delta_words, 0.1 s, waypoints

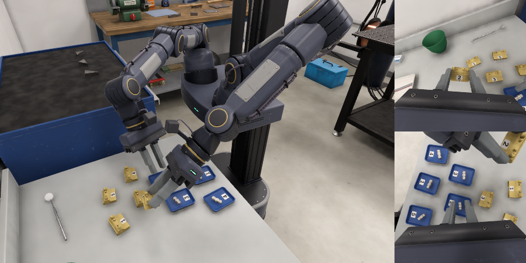R -112 505 526, 35 88 -32, -68 0 -74, 20. L -98 464 389, -69 59 -42, -28 32 91, 40. Camera 565, 0 59 81, 100 0 0

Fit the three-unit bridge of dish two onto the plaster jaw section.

R right 0 L right 14 up 7 away 25 tipnear 5 cw 17 tipright 6 close 39
